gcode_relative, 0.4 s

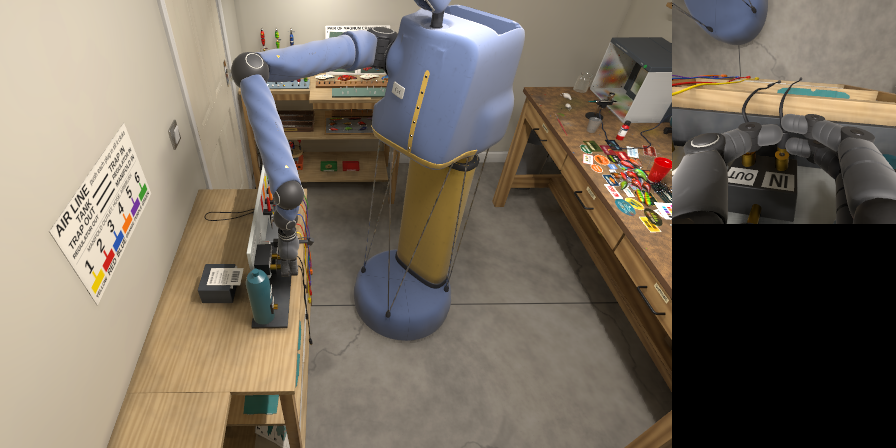R 752 53 919, -5 -8 -100, 63 77 -10, 1, tips 0 -14 160, 15 6 161, -15 13 162. Base. Camera 1272 923 2076, -47 -56 -69, -77 64 0

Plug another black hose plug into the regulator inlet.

G91 G1 X0.0 Y0.0 Z0.0 A0.0 B0.0 C0.0 S0.0
